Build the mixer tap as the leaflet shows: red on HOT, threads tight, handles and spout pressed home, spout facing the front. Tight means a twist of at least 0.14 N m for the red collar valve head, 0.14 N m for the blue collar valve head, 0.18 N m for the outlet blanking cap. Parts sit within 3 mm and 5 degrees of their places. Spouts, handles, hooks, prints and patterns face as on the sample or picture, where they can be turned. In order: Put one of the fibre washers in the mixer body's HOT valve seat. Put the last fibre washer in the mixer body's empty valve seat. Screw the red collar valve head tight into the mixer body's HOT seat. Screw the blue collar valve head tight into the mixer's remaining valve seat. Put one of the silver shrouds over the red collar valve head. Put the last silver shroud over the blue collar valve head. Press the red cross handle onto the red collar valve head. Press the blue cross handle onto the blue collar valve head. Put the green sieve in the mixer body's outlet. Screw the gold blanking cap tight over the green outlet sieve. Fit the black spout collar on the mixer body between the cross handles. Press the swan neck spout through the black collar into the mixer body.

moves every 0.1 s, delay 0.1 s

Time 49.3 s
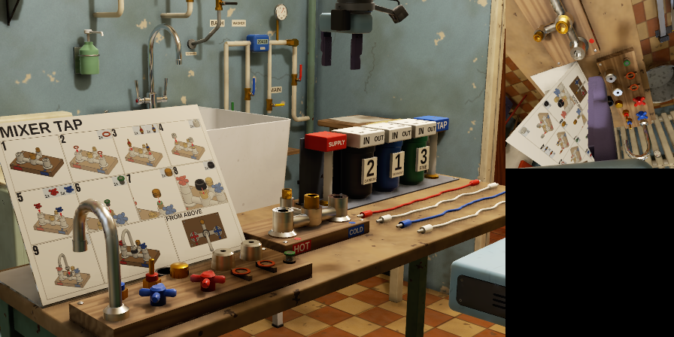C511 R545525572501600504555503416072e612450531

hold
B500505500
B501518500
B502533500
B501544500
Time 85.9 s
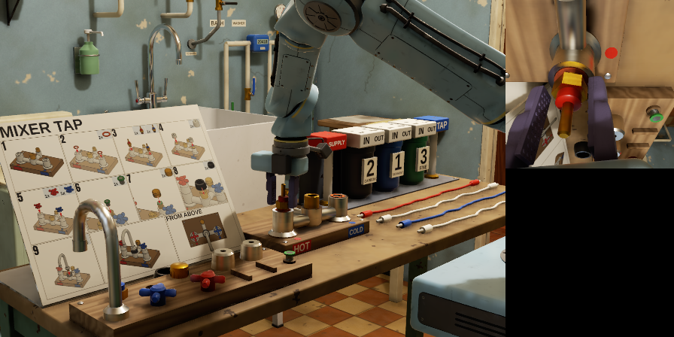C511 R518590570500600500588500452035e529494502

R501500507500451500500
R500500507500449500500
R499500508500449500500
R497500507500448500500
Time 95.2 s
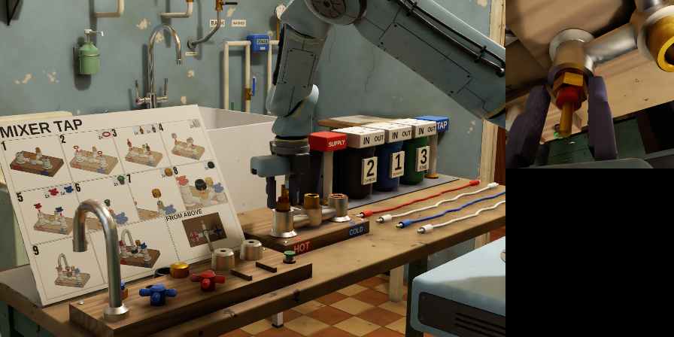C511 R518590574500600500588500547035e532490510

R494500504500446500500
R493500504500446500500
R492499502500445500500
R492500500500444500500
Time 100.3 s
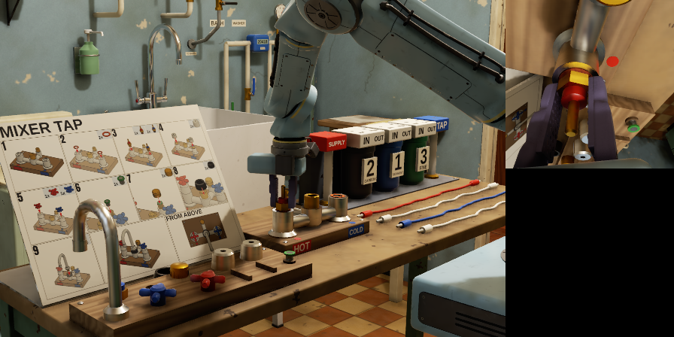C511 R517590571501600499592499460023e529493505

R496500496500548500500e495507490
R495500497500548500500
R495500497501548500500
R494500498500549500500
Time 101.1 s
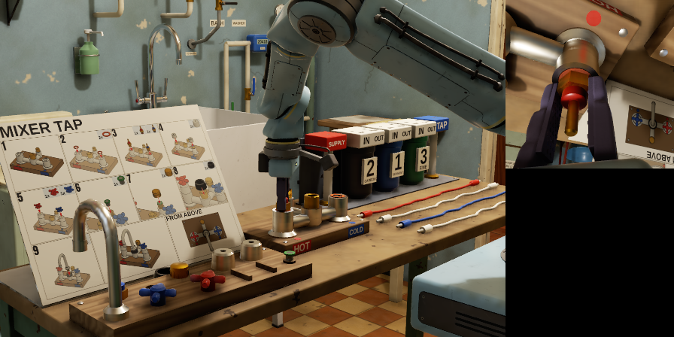C511 R513590569500600500471500404023e526498500

R495500502500549500500
R496500503500547500500e496507498
R497500502500532500500e496507497
R498500500500513500500
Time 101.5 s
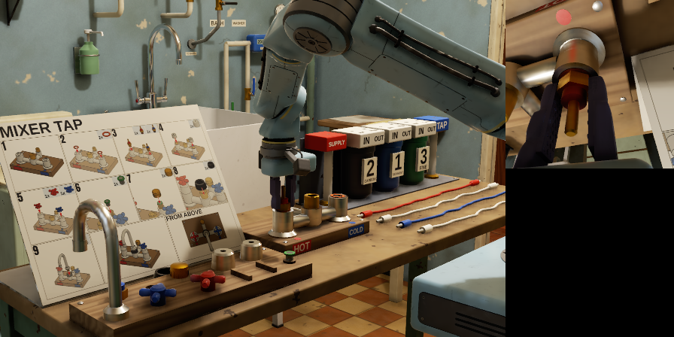C511 R512590570500600500416500445023e525501499

hold
hold
R499500499500500500512
hold
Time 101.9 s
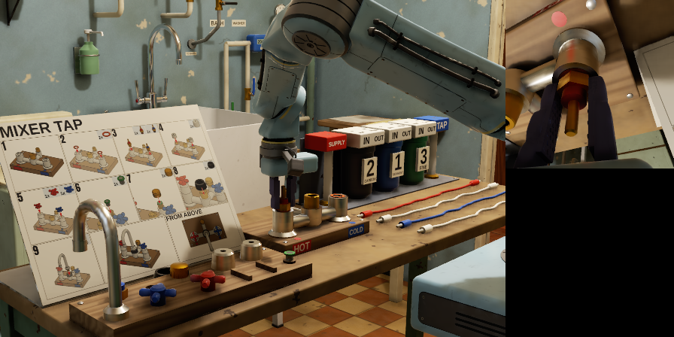C511 R512590571500600500414500450023e524502499

hold
hold
R500500499500496500500
R498500497500487500500
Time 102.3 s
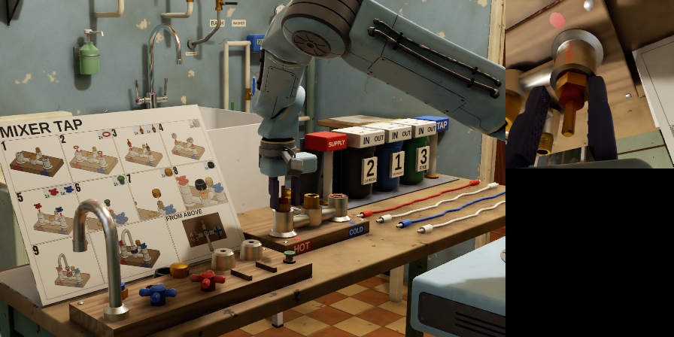C511 R511590570500600500414500449035e524502499

R498501495500476500500
R501501495500464500500e501499496
R505500496500457500500e504493499
R507500497500453500500e513477512
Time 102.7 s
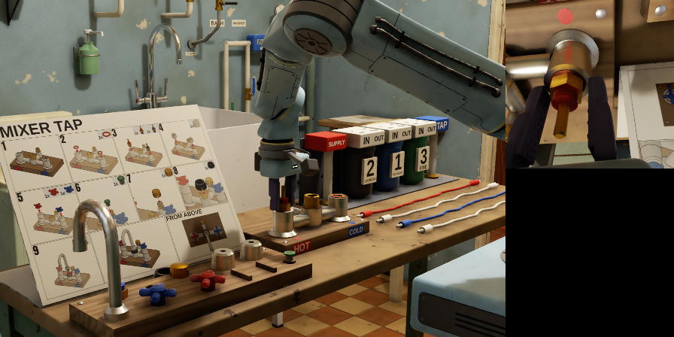C511 R512591568500600500442500419035e525501498

R508500498500451500500e523462526
R508499499500450500500e529459535
R507499501500449500500e526468532
R506499502501448500500e519480523
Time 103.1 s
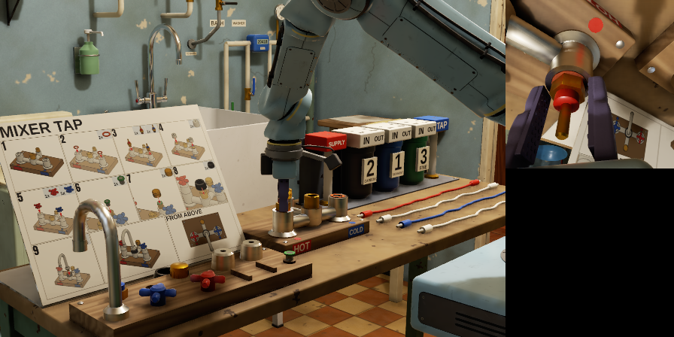C511 R514591567500600499502499400035e533488507

R506500503501448500500
R506500504500449500500
R503500505500460500500
R500499505500472500500
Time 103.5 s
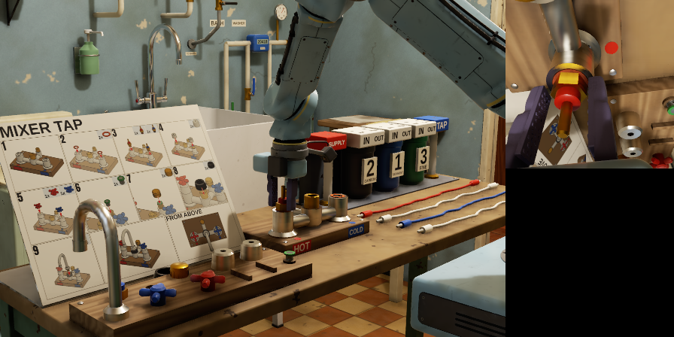C511 R517591569500600500576500435035e540481516

R499500503500486500500
R499500502
hold
R499500500500500500500
R500500500500500500479
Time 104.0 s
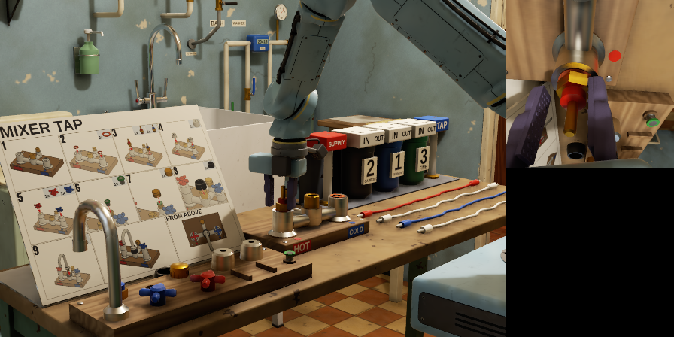C511 R517591570500600500587500450035e541481518

hold
hold
hold
hold
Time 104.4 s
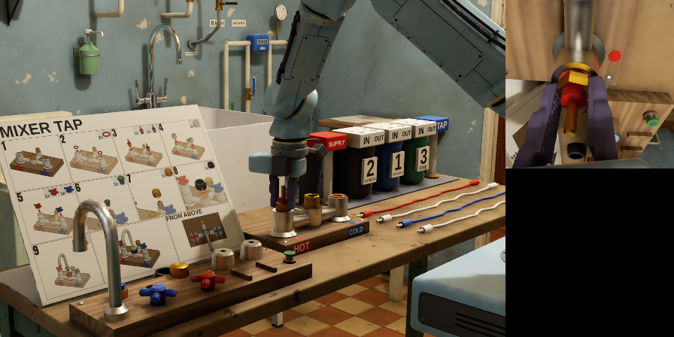C511 R517591570500600500587500451023e541481518

hold
hold
hold
R498500498500522500500
R496500497500543500500
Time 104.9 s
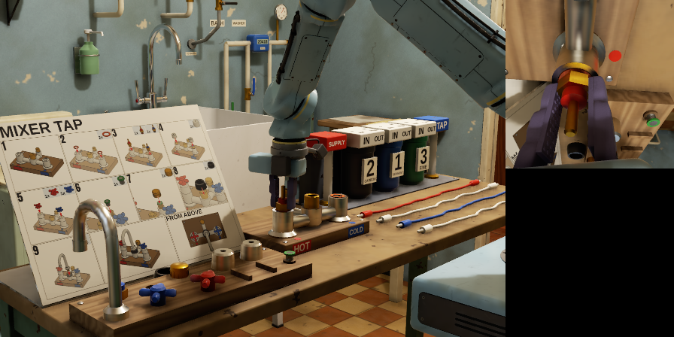C511 R517591570500600500587500451023e541481518

R495500497500551500500
R495500498500551500500
R494500498500551500500
R494500499500551501500
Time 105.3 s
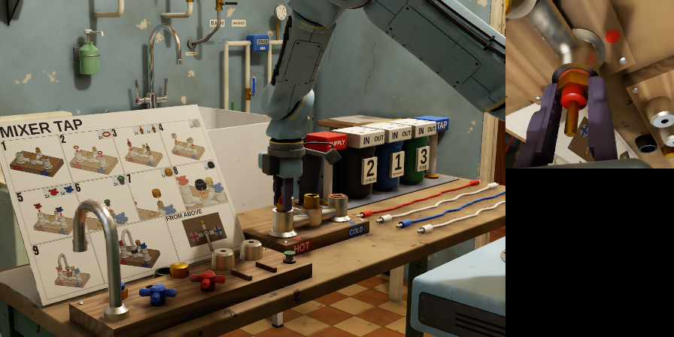C511 R515591569501600500535500406023e536485512

R494500500500552501500e483520480
R495501501500552500500e476532472
R495500501500543500500e479532476
R497500500500523500500e489518487
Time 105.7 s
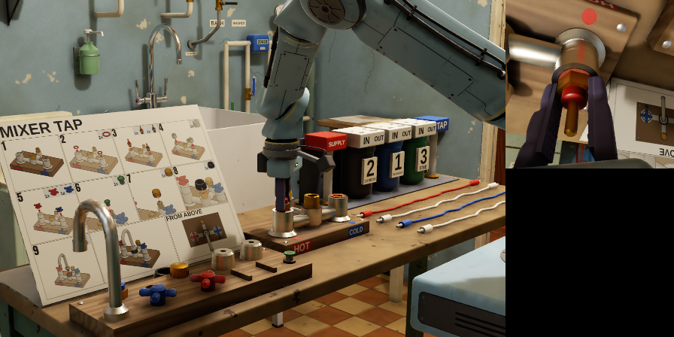C511 R513591569501600500460500408023e529493504

hold
hold
R500500499
R500500499500502500511
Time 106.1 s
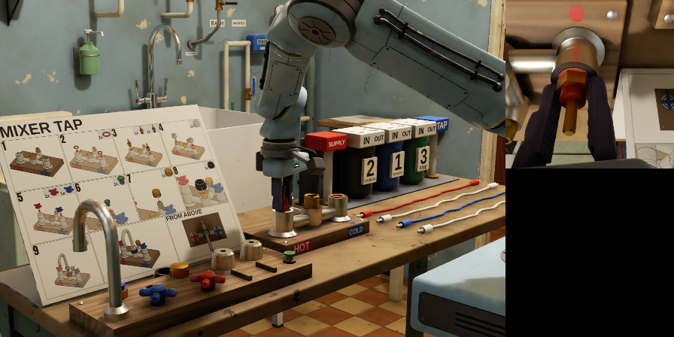C511 R512591570501600500444500417024e526498501

hold
hold
hold
hold
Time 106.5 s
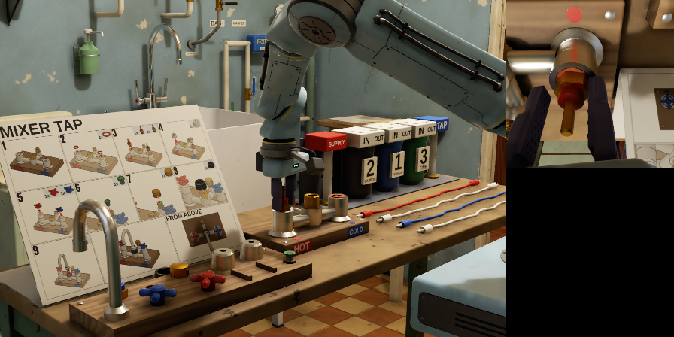C511 R512591569500600500443500418035e526498500

hold
hold
R499491499
R498481498
R499473498
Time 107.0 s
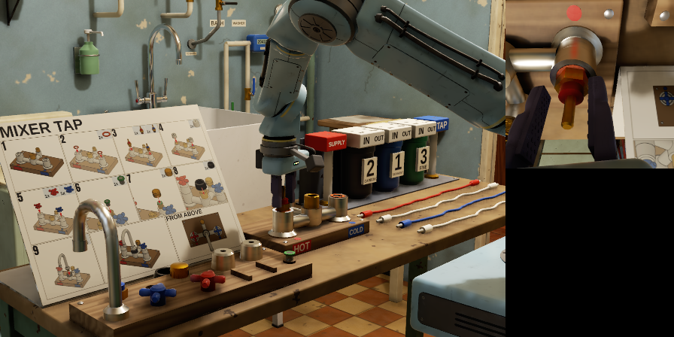C511 R512589569501600500442500418035e527497500

R498471496500496500500
R486474483500479500500
R473480469500461500500
R468488463500451500500
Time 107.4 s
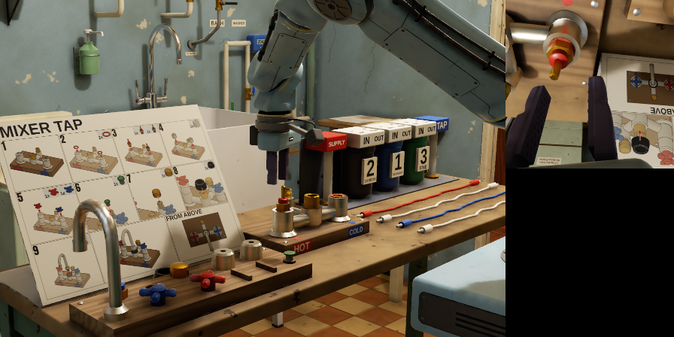C511 R508577564500600500461500408035e532490496

R468493464500448500500
R470497466500448500500e504498484
R472498467500447500500e503499486
R474500468500447500500
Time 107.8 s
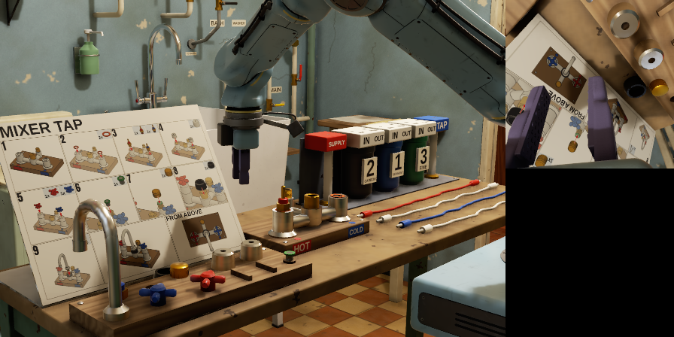C511 R494574548500600500536500407035e535487488

R474500469499447500500
R475501471500448500500
R476502473501448500500
R477503475505451499500
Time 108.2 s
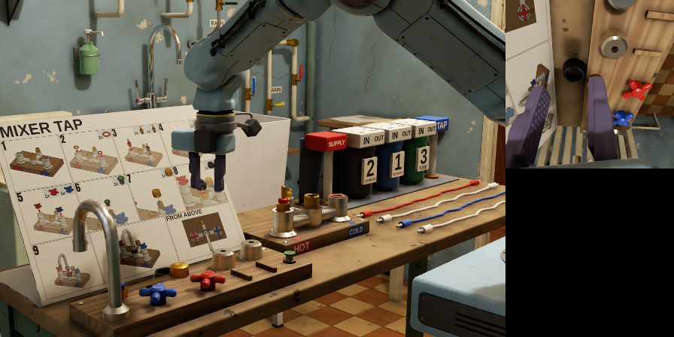C511 R483574535501600500592500461035e536487484

R478503477510454500500
R479503478514457502500
R480503481516460504500
R479504481515461506500
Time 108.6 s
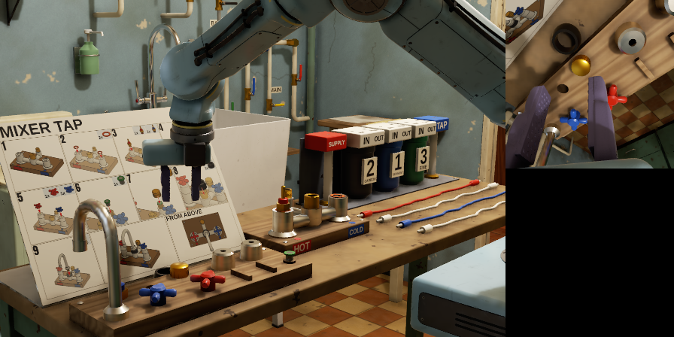C511 R475575526497599513598500521035e536489476

R479505480514462508500
R478505480513462510500
R478505479511464511500
R480506481508468511500
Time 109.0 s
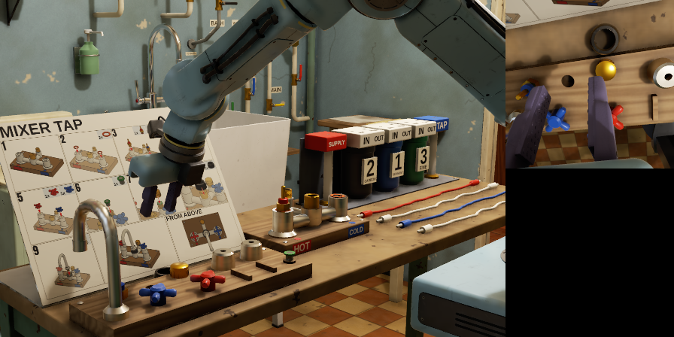C511 R465578517470592525565500576035e539488469

R482507482506472510500
R485506484504475509500
R487505486503480508500
R489505488502483507500
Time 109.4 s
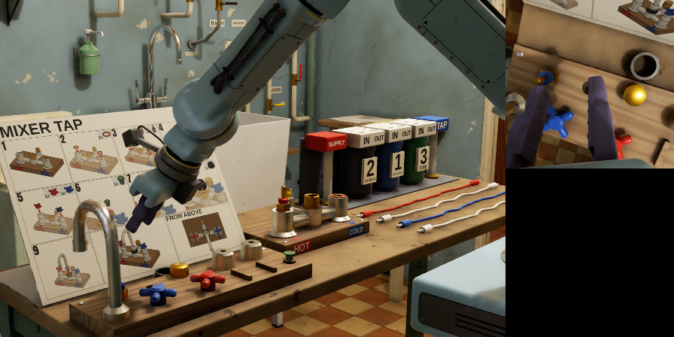C511 R458580510451585518534500594035e540482479

R490506488501484506500
R490506489500484506500
R490508489500484507500
R490510487500484507500
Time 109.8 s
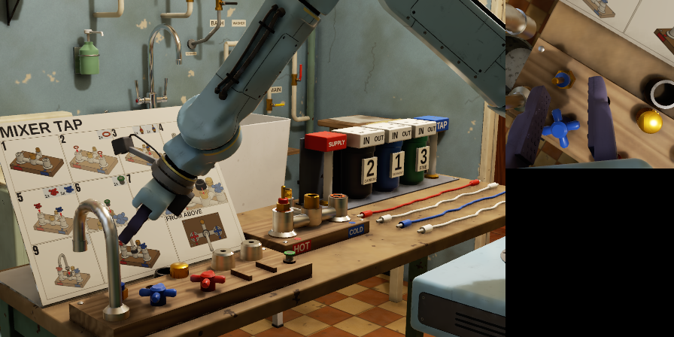C511 R453583504439579504507500600035e539481499

R489510488499484507500
R491511489499484506500
R493513491499486506500e492525546
R496510494499491504500e495520534
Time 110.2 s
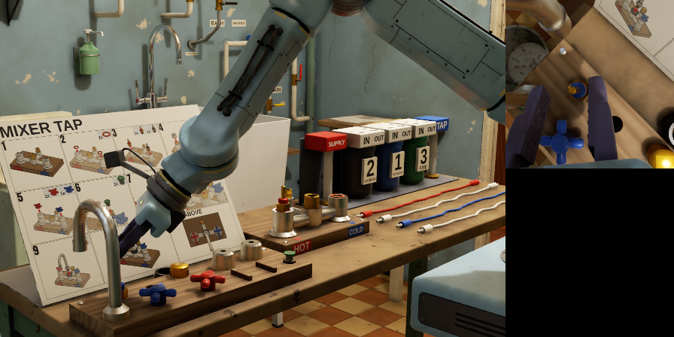C511 R449588498432572489484500599035e535488519

hold
R500501499
hold
hold
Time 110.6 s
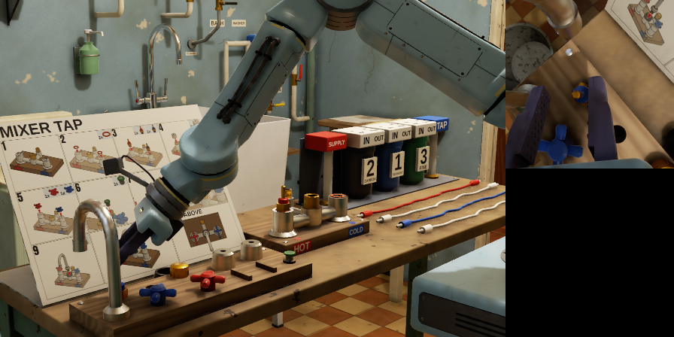C511 R448589497431571485478500598035e534493528

hold
R500505500
R500510500500499500500
R500516499e494515512
